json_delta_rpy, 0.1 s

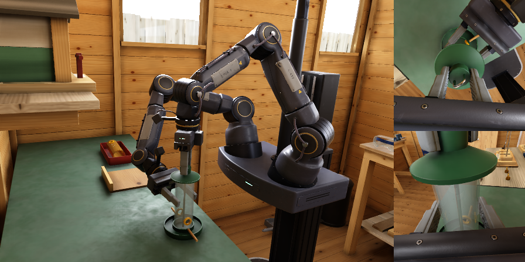R 454 104 106, -27 93 -24, 96 28 0, 57. L 455 102 205, 0 0 -100, -62 -79 0, 32. Base. Camera 816 827 550, -46 -85 -28, -88 46 5

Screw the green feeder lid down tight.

{"right": {"grip": 0.47}, "left": {"rotation": {"roll": 0.0, "pitch": 0.0, "yaw": -12.0}, "grip": 0.20}}
